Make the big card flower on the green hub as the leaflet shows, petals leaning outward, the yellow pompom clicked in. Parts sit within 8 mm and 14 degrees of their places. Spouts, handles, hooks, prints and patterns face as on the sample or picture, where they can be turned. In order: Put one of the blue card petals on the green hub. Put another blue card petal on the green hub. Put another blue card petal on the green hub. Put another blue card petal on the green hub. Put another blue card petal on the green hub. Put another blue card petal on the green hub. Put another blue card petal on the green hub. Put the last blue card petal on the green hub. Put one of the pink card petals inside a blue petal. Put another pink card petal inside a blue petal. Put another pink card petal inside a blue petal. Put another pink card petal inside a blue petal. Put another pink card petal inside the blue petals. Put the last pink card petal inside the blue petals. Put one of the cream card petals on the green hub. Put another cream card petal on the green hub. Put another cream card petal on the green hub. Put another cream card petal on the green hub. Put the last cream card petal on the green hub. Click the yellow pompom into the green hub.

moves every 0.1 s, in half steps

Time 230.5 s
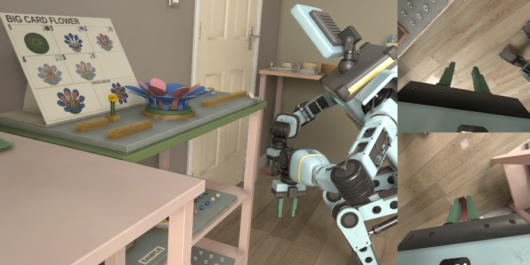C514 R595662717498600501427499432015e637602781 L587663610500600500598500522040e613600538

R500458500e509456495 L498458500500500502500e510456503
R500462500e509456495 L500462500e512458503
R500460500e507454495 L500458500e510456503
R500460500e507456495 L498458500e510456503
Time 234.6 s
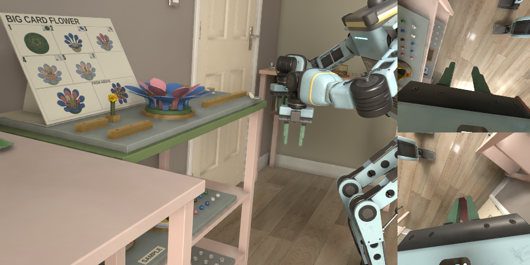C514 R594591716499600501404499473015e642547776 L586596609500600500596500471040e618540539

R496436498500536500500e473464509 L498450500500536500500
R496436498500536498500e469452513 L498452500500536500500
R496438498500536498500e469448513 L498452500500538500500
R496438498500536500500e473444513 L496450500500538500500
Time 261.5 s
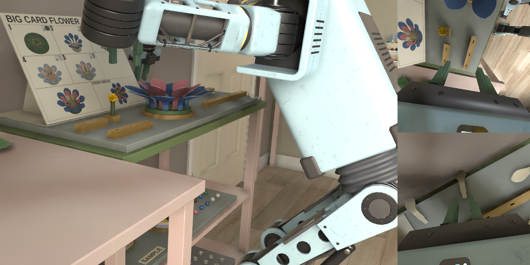C514 R446552655481592535569487571024e533498644 L456525508501600499589499454060e462496436

hold
hold
hold
R500506502496500504500
R500514504491502507500
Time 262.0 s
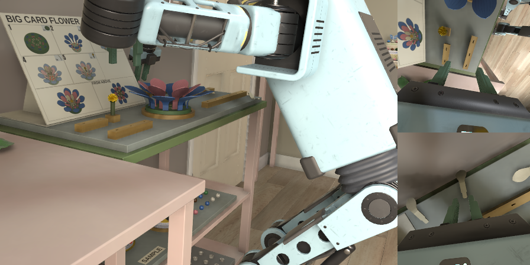C514 R446553655479592533569490571024e534499645 L456525508501600499589499454060e462496436

R501520508489502509500
R501522508489500509500
R499524508493500507500
R495522506498500504500
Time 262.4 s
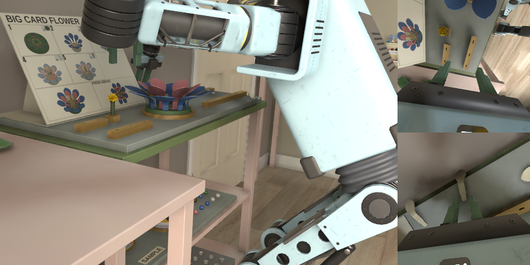C514 R446558657474593528570498571024e537502648 L456525508501600499589499454060e462496436

R493522505
R493520505
R496516504
R498512502
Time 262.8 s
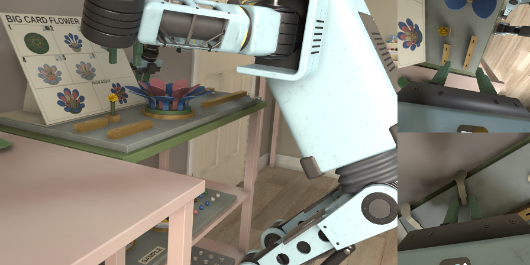C514 R445562658474593528570498571024e536504647 L456525508501600499589499454060e462496436

R498506502
hold
hold
R500500500498500500497
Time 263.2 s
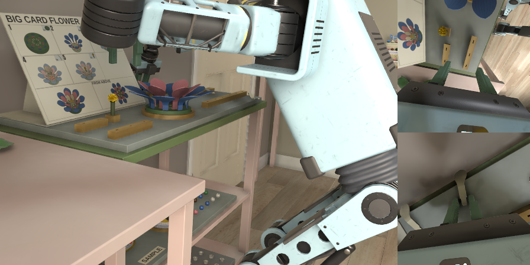C514 R444562658474593528570498571024e535505646 L456525508501600499589499454060e462496436

R500500500498500500497
R500500500500500500497
hold
R500500500500500500497
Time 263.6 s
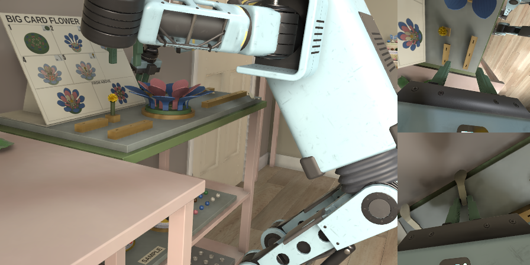C514 R444562658474593527570499571015e535505646 L456525508501600499589499454060e462496436

hold
R500500500500500500497
hold
R502504504500500500497
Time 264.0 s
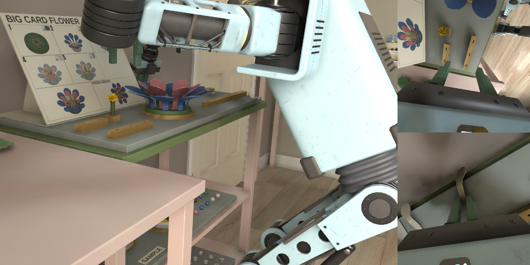C514 R444562658474593527570499571012e535505646 L456525508501600499589499454060e462496436

hold
R502502502500500500497
R502498500
R504492500500500500497
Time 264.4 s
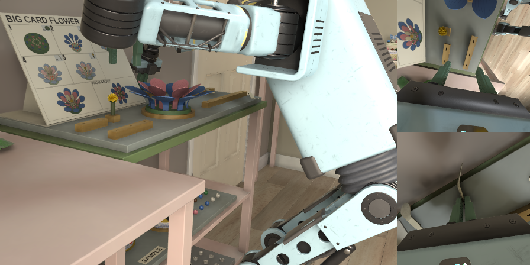C514 R445562658474593527570499571007e536505647 L456525508501600499589499454060e462496436

R506482499
R504484496
hold
hold
